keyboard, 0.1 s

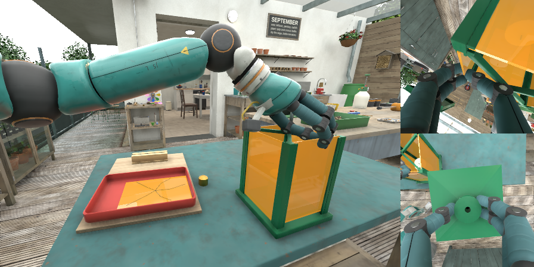R 442 -48 256, -11 94 31, 94 0 33, 31, tips 0 -25 145, 12 22 147, -12 24 147. L 213 91 294, 77 63 -8, -23 39 89, 0, tips 0 4 145, 12 -9 146, -12 -7 146. Base. Head 29 16. Camera 278, 0 28 96, 100 0 0

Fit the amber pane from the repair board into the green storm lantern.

R> x15 L> r1 thumb 0 5 2 index 0 -6 3 middle 0 -5 2
